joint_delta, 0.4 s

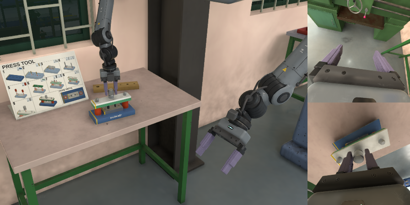R joints 34 63 -86 94 -42 -25 52, 296 -380 135, 1 1 -100, -84 55 0, 38. L joints 66 64 -123 94 14 -22 -89, 528 378 260, 73 -13 -67, -18 -98 0, 94. Torso joints 745. Base. Camera 1185 748 854, -64 -60 -48, -69 73 1

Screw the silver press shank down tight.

R552500429502517513010500
